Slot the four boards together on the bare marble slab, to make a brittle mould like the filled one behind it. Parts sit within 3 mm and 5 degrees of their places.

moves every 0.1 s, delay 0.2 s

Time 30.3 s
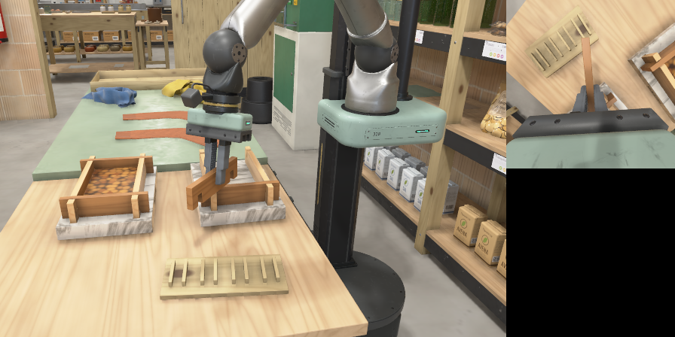C522 R481575435490598482412500547011e538470501

R501499552501522500500
R501500551500522500500
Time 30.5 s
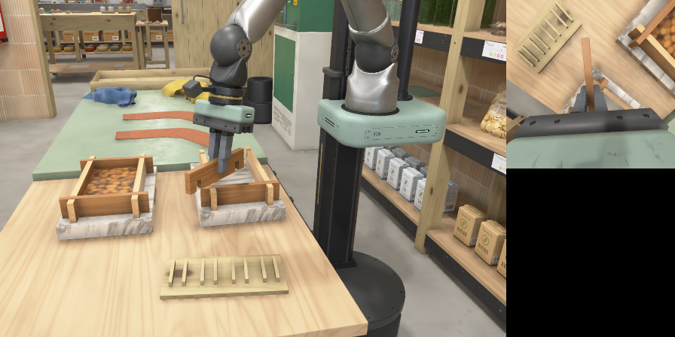C522 R481574447488598484421500561011e541464505

R501501551500521499500
R502501552500521499500
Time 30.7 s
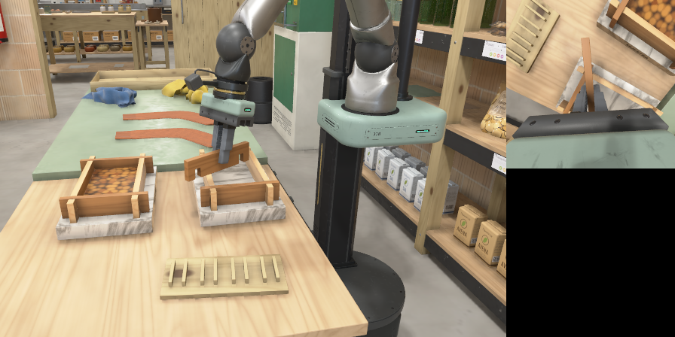C522 R482574458485598486432500573011e544460509

R502502552501521500500
R502503551501522500500
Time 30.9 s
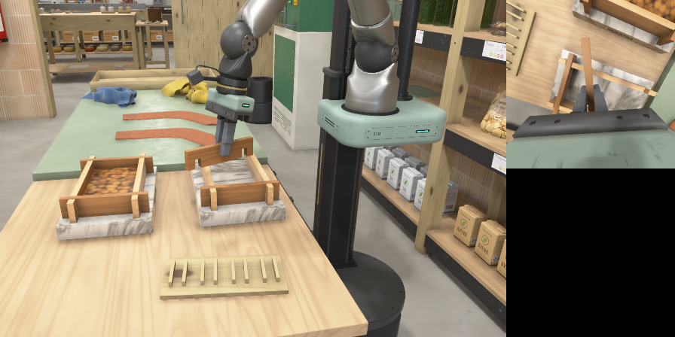C522 R482574469483598488445501583011e546456513

R501504550500521500500
R501505544500516500500
